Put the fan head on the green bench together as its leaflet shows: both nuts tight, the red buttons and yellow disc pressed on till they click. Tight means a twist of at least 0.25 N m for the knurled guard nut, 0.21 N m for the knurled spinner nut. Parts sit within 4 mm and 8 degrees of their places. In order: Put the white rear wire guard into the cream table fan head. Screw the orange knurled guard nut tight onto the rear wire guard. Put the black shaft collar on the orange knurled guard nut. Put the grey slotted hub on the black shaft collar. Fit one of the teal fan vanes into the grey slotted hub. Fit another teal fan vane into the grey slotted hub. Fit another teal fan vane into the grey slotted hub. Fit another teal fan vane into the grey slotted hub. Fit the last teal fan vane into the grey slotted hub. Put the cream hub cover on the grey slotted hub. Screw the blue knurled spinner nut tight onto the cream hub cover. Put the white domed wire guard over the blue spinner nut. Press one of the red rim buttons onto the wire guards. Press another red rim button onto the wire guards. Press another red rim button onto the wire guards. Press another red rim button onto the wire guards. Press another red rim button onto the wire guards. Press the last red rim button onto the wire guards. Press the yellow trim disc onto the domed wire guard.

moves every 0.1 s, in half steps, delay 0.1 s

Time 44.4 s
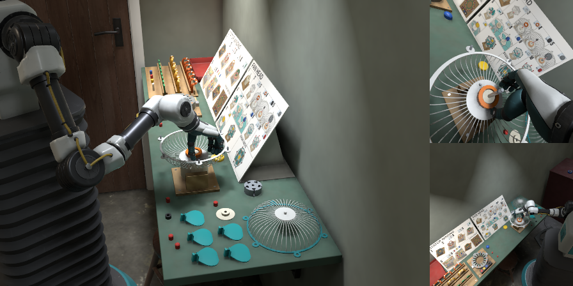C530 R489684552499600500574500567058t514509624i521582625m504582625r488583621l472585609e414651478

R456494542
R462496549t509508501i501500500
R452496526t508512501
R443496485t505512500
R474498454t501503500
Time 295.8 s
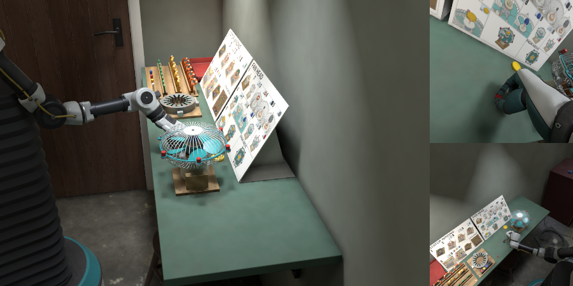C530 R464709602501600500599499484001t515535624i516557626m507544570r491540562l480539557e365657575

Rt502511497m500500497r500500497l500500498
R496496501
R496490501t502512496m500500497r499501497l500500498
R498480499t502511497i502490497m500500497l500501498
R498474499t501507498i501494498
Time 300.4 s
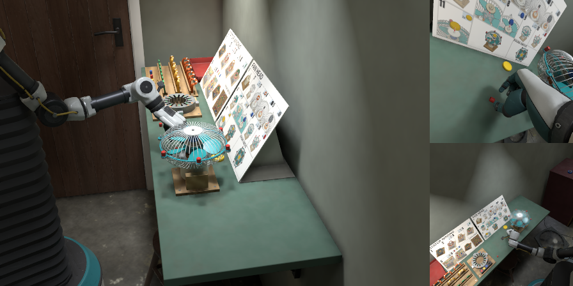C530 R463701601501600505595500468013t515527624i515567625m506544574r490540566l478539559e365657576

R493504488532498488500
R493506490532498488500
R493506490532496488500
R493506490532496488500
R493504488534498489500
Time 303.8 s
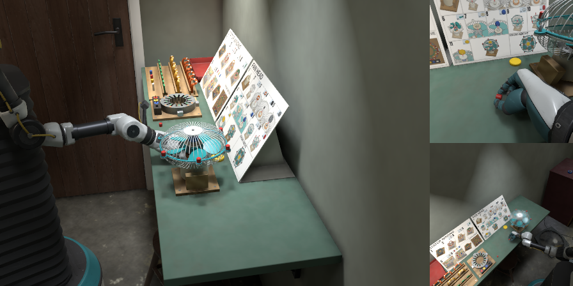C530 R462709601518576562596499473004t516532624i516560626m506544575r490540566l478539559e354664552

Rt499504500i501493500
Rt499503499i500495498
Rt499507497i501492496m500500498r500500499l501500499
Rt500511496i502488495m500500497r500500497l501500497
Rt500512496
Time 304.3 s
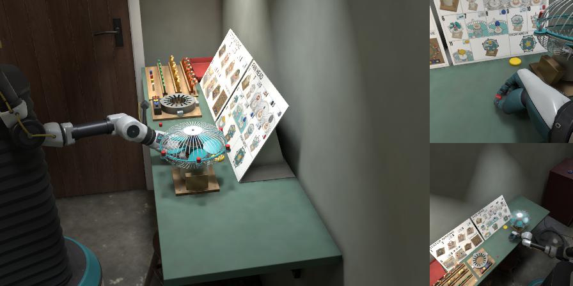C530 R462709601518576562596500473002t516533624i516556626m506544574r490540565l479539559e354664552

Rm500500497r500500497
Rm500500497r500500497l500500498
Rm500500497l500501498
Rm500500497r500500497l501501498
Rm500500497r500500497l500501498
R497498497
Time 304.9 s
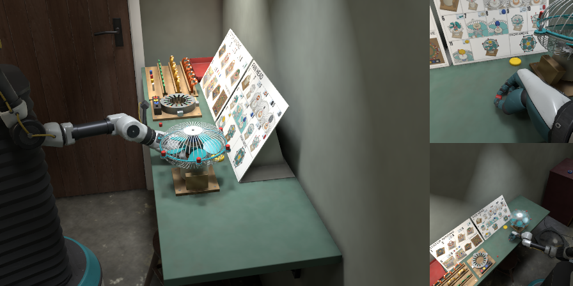C530 R462709601518576562596500473001t516534624i516556626m506544568r490540560l479540554e354664552

R494492492m500500497r500501498l500500498
R494484486
R494476484t501508498i501493498m500500497r499501498l500501498
R494480490t501505499i500496499r499502499l500501500
Rm500500501r499501501
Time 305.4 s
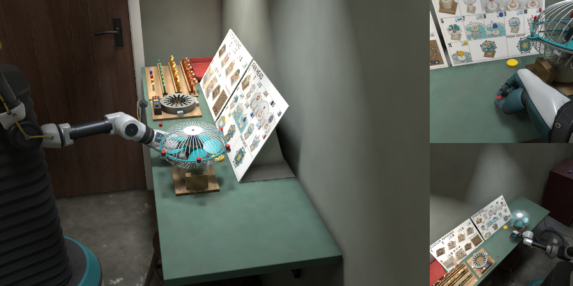C530 R461706598517577562596500473001t515534624i516556626m506544564r490541557l478541551e353664549

Rl500500502
Ri501495498m500500502r500500502
hold
R501496504491496493500
R504494509481490486500
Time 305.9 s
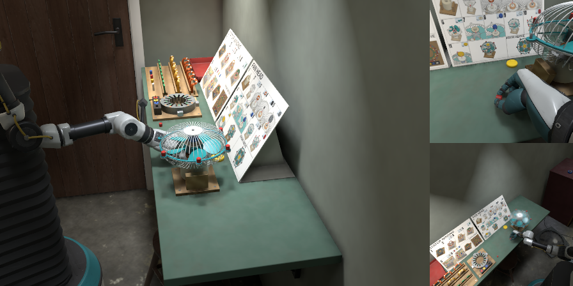C530 R461706598517577561596499474002t515533624i516556626m506544566r490542559l478541553e353664548

R505494512476488483500
R505494512474486482500
R503494511472486482500
R504494509472486482500t502506499m500500501l501499501
R502496509472486482500
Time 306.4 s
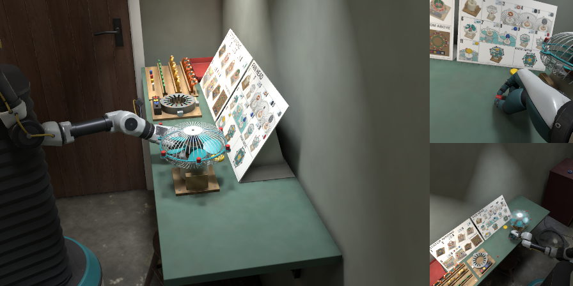C530 R463705600524586544597479488002t515533624i516556626m506544566r490542559l478541553e353664553

R502496509471486484500
R501494511471484484500
R501494511471484486500
R500496508469486485500
R500496508469486485500
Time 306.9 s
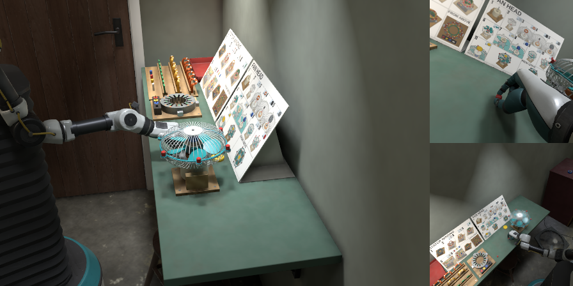C530 R465705601532592524593465510002t516534625i516557626m506544567r490542559l479540554e352664557

R499498510468486487500
R501498511470486489500
R502496509468486489500
R502496509468486489500
R499498510467486491500
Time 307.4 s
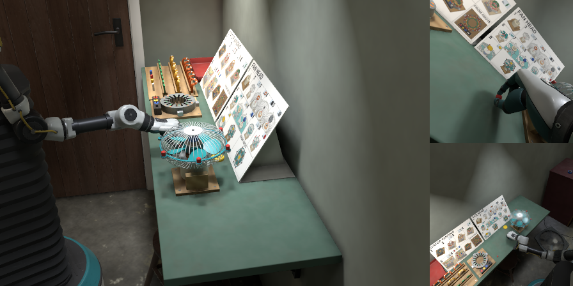C530 R465705603541591501586461534002t516534625i516557626m506544567r490542559l479540554e352664562

R500498508469486491500
R500500508467486491500
R501500511467486493500
R501498511468488495500
R502498509466488495500
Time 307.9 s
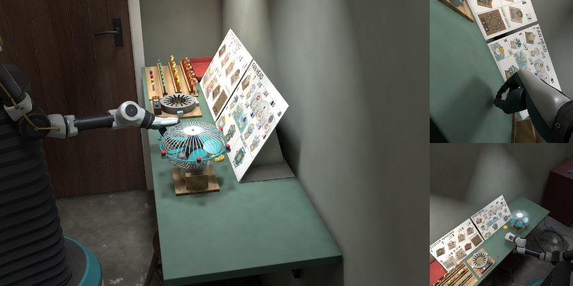C530 R466705604549585479577469555002t516534625i516557626m506544567r490542559l479540554e353663567

R500500508466488495500
R500500508468488497500
R502502509466488497500
R504500509466490497500
R502500509467490499500
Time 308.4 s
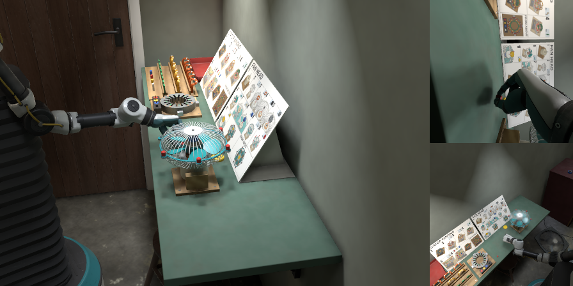C530 R468706606556573459569487571002t516534625i516557626m506544567r490542559l479540554e355662572

R500500508471492500500
R501504504482494499500
R499510502
R498514499
R498512501500500500500
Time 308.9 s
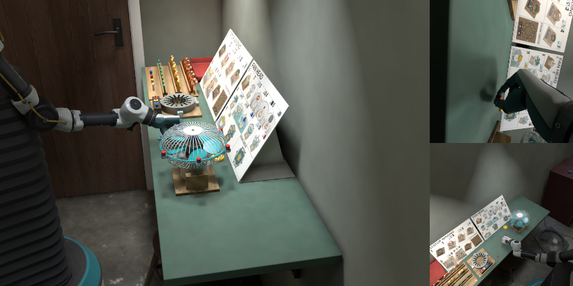C530 R468708606558564450565499576002t516534625i516557626m506544567r490542559l479540554e357660576

R498508501
hold
R496500499t502507498
Rt503508497i501494498m500500499l500500499
Rt503509497i501493498m500500498r500500499l500501499
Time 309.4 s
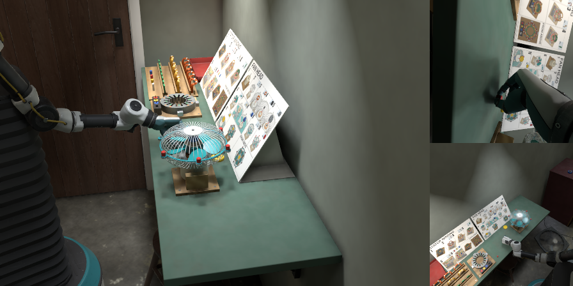C530 R468709606558564450565499576002t515534625i516557626m506544567r490542559l479540554e357660576

Rt502507498i501494498
Rt500502500i500498500m500500501l501500500
Rt500498501i500501500r500500501l500499501
Rt500496500i500503500
Rt500495500i499506500
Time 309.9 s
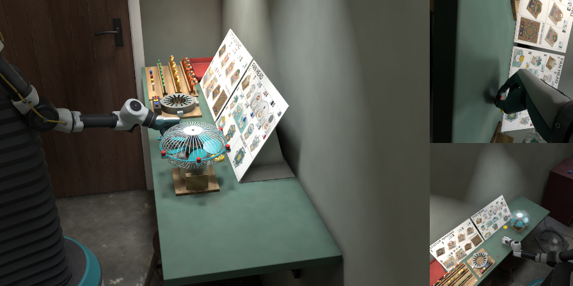C530 R468709606558564450565499576003t515533625i516557626m507544567r490542559l478540554e357660576

Rt500492499i499511499m500499503r500500502l501499502
Rt500492500i499512500m500498504r500500503l501499504
Ri499510500m500499504r500501503
Rt501496500m500499503r500500502l500500503
Rt501500500i500501500m500501504r500498504l500500502
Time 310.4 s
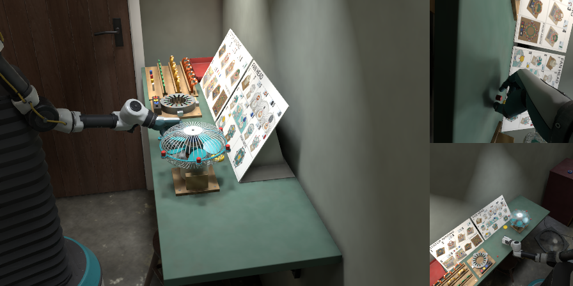C530 R468710606558564450565499576017t514524624i515569625m507543571r490542563l479539558e357660576

Rt502506499i501496499m500501502r500498503
R495494503t501508499i501494499m500501498r500499499l500500498
R492488508t501508499i501493499m500500497l501500497
R486482513t501504500i500497500m500500497r500500497
R481478515t500502500i500498500m500500497r500500497l501501498
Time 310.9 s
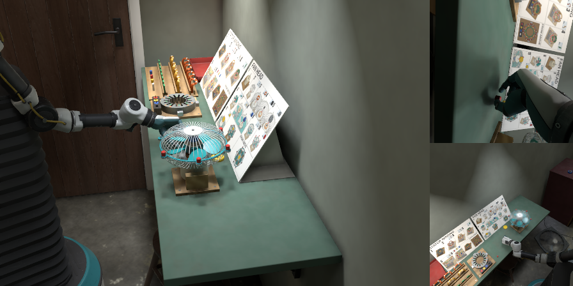C530 R467708607558565450565499576008t515531623i516564624m507543571r490540563l479539557e356660576

R479474517t500495501i499504501m499500504r500500503l500500503
R479476515t500495501i500502501m499499503r500501503
R487484511r500500504l500500503
Rm500501502l500500501
hold
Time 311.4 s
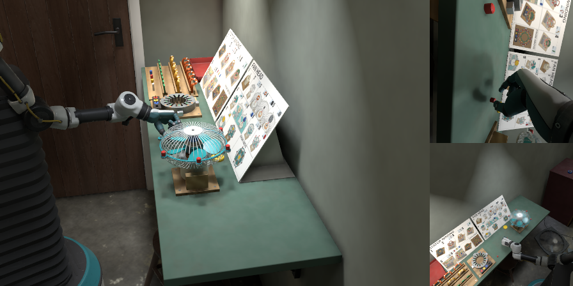C530 R463704611558565450565499576012t515528624i516567626m506543573r490541565l479539559e352661579

Ri499500500
hold
hold
R498494501
hold
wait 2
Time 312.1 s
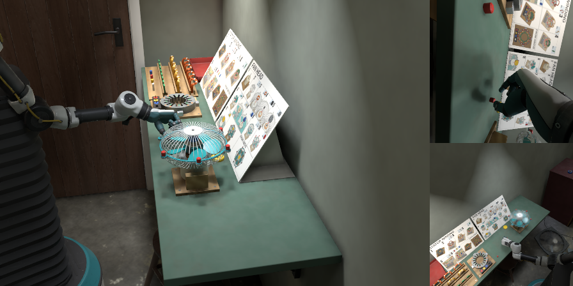C530 R463704611558565450565499576013t515527624i515567626m506544574r490540566l479539559e352661579

R501494498508502508500
R501492496516502517500
R503490497521502522500
R503494497522502525500
R505494497524502527500
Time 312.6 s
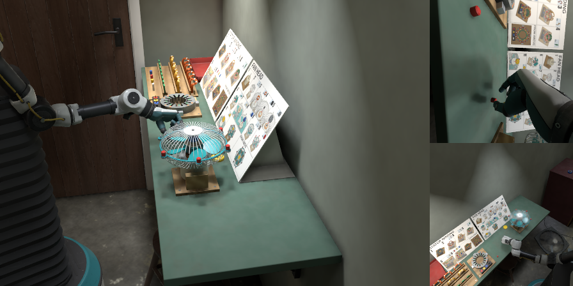C530 R464703610548577458567499575013t515527624i515567626m506544574r490540566l479539559e354661578

R506494493523500529500
R508490494524500527500
R509492490524500527500
R511490489524498527500
R513490485524498527500
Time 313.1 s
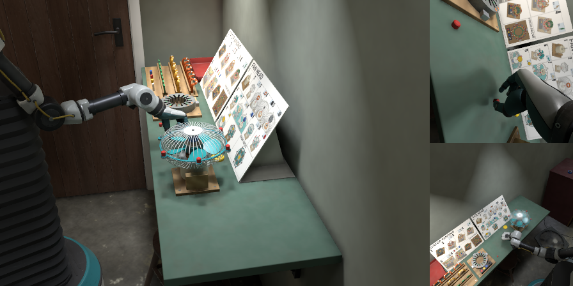C530 R466703609526594477567500574013t515527624i515567626m506544574r490540566l479539559e363658573

R517490482524498527500
R520492479524498527500
R520492481520498524500
R515496483517500519500
R508496492
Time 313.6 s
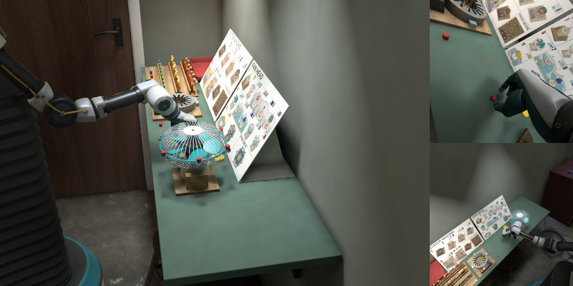C530 R470702605503600497565501576013t515527624i515567626m506544574r490540566l479539559e377652565

R501496498503500503500
hold
hold
R493508502
R489520501
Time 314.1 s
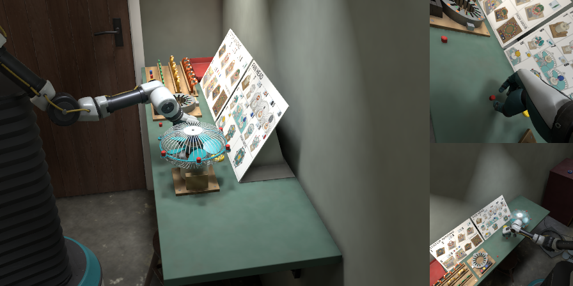C530 R471703604500600500565500576013t515527624i515567626m506544574r490540566l479539559e380650563

R489524501
R495518503
R495508503
R498498501
hold
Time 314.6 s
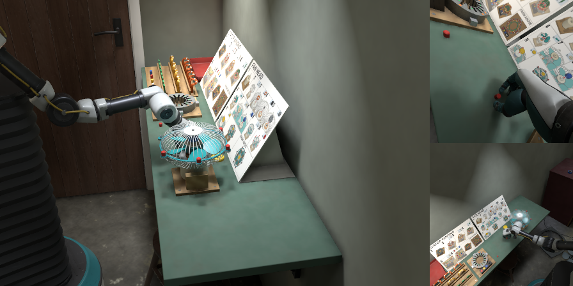C530 R470708604500600500565500576013t515527624i515567626m506544574r490540566l479539559e379651564

hold
R498498501501502498500t500505500i501494500
R498500501
hold
Rt500504500i500494500
Rt500504500i500495500
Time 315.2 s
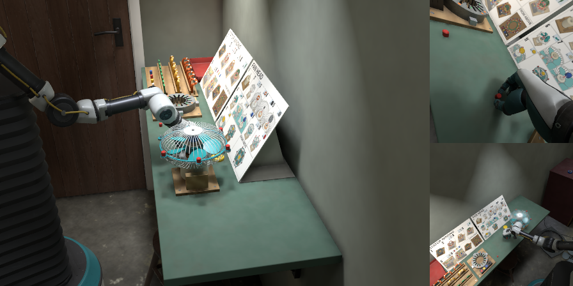C530 R470708604500600500566500575006t515531624i516561626m506544575r490540566l479539559e379651564

Rt500504500i500494500
Rt500502499i500496499
Rt500506498i501493497m500500498r500500499l500500499
R496492499t501511496i502489495m500500497r500500497l501500497
R496486499t501512496
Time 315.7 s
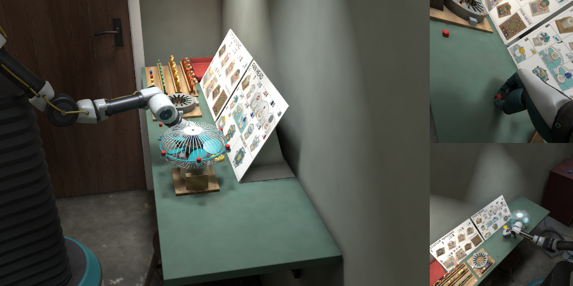C530 R470708604500600500566500575003t515533624i516558626m506544574r490540566l478539559e379651564

R498476499t501512496i502489496m500500497r500500497
R498468501m500500497r500500497l501500498
R498476501t501509497i501491497m500500497l501500498
Rt501507498i501493498m500500497r500500497l500500498
Rt501504499i501496499m500500497r500500497l500500498
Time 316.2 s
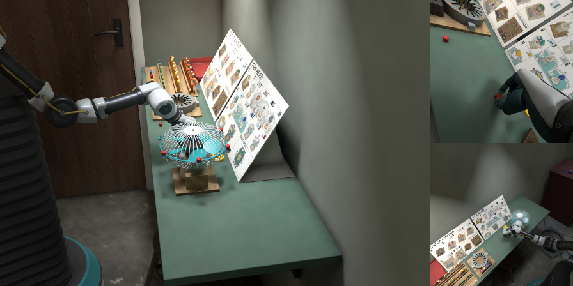C530 R469704604500600500566500575002t515534624i516557625m506544570r490540561l479539555e378651563

Rm500500497r500501498l500501499
R497492497500498500500i501495499
R492470483500492500500r499502500l500501500
R488446468500486500500
R481426455501482502500t500506499i500494498m500500501
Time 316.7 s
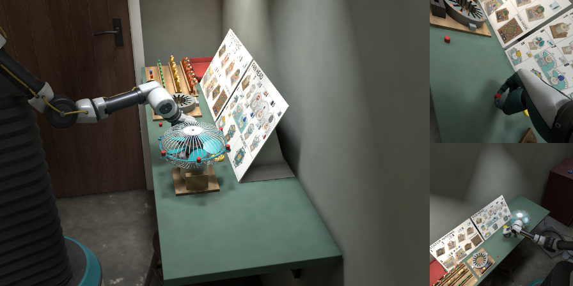C530 R469701603500600500564500577003t515533624i516558626m506544566r490541559l479540553e379651561

R475418447501480502500t501507499i501493498m500499500
R472412442499478502500t501508498i501492497m500500499r500501499l500501499
R469414441499478504500t501509497i501491497m500501498r500501498l500501498
R468422437499480504500t501510497i501490497m500501498
R466430428498482501500t501512496i502489496m500501498r500501498
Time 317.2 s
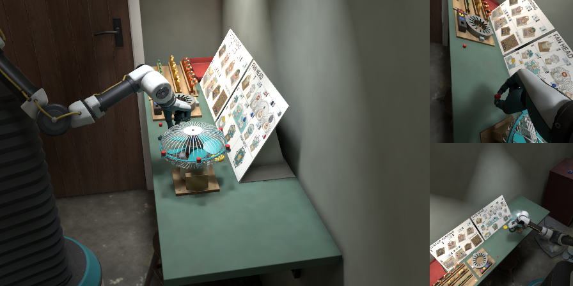C530 R463681589499600500549501587002t515534624i516557625m506544565r490542558l478541553e380648541

R469444417496484501500t501511497m500500498
R472460413496486501500l500500499
R478478423498490501500
R483494441498492501500
R491498466t501508498i501494498
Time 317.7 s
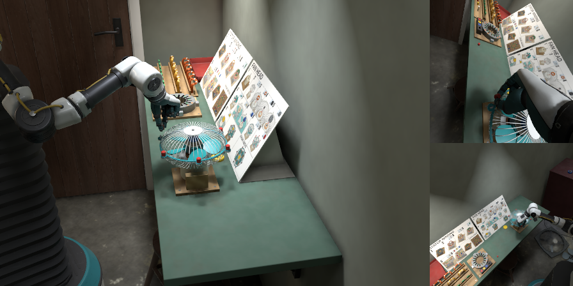C530 R456668567500600496536504593002t515534624i516556625m506545563r490543556l478542551e379633511

Rt501505499i500497499m500500501r500499500l501500501
R499498502m500499502r500499502l501500502
Rm500499503l501499502
Ri501495499r500499502
hold
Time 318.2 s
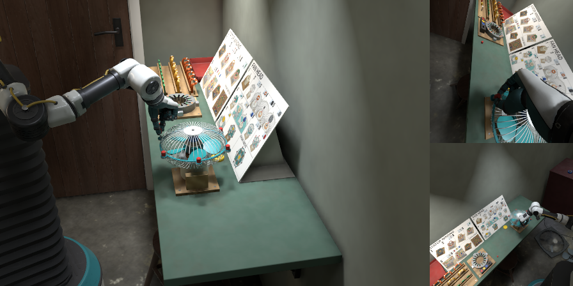C530 R455669563499600495535505594002t515534624i516558626m507544565r490542558l478541552e379629506

R498500501
R499504502498500501500
R499508502
R499508504
R498506501
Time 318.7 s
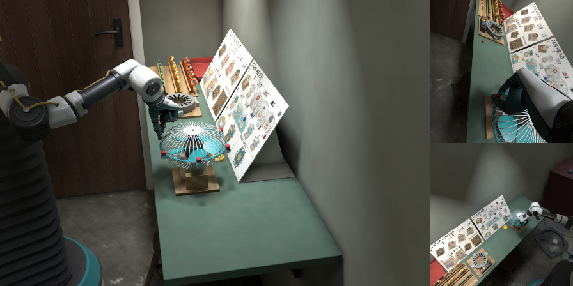C530 R455670563499600495535506594002t515534624i516558626m506544566r490542559l479540553e379631508

R498504501
R498504501
hold
hold
hold
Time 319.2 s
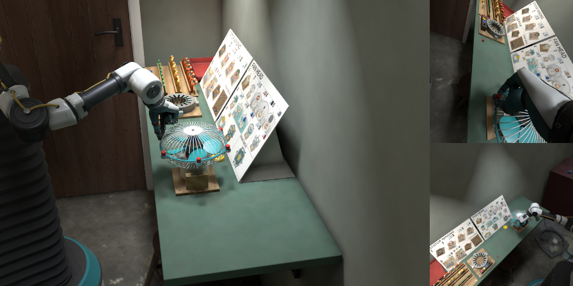C530 R455672563499600495535506594002t515534624i516558626m506544566r490542559l479540553e378632509

Rt500503499i500497499l500500501
R498494501t500501500i500499500l500500501
R498490501t500498500i500502500l500500499
R498488499t500496500i500504500l500500499
R497484497504500499500t500494500i499507500m500500501r500500501l500500501
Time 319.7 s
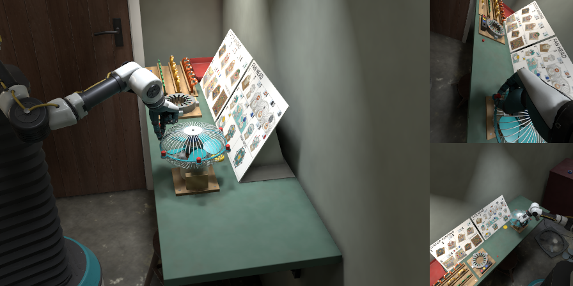C530 R455671563499600494535506594003t515533625i516559626m506544566r490542559l478540553e378632509

R494482498511500497500t500496500i499506500m500500502r500498503
R496486499509500496500t500499500i499503499l501498503
Rm500500502r500498503l501498503
Rm500500502r500500502l501499503
Rm500500502r500500502
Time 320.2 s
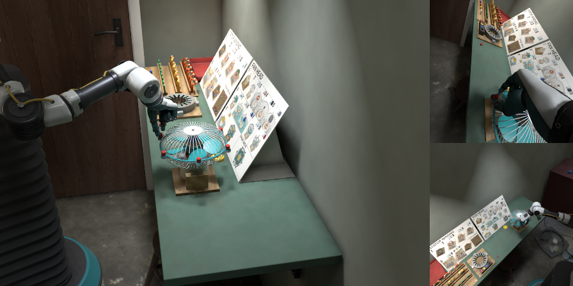C530 R455669563500600500534500594011t515529624i515565625m507544568r490539562l479539556e378626503

Rm500500502r500500502l500500502
Ri500499500m500500502r500500502
Rt500505500i500496500m500500504r500501502l500500502
R499498504
R499500504t500505500i501496500
R498504501t500505500i501496500
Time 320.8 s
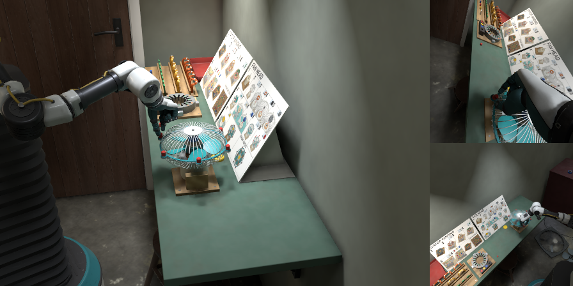C530 R455669563500600500535500594006t515532625i515562625m507544573r490540566l479539559e378627504

R498508501t500505500i501496500
R498508501t500505500i500496500
R499506502t500501500i500499500
R498510501t500505498i500496499
R498514501t501507497i501494498m500500498r500500497l500501498
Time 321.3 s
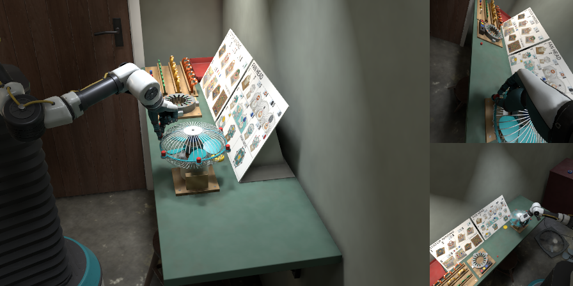C530 R455671563500600500535500594000t515537625i516559626m507544574r490540566l479539560e378628504

R499516502m500500497l501500497
R499518502r500500497
R498520501m500500497r500500497l501500498
R499494502t502510497i501492497m500500497r500500497l500501498
Rt502511497i501490497m500500497l500500498
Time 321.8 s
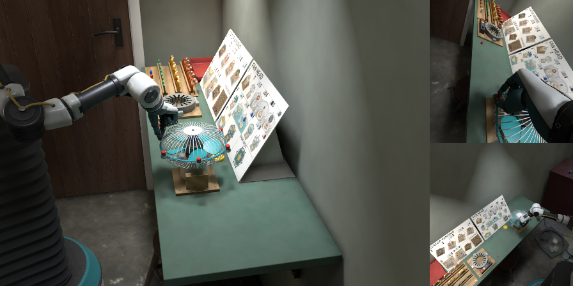C530 R455673563501600500535500594001t514536624i516559625m507544571r490540562l479539557e377630505

Rt502512496i502489496m500500497r500500497l500500498
Ri502489496m500500497l500501498
hold
Rm500500497r500501498l500501498
R495484509t501507498i501494498m500500499r500500499l500500499
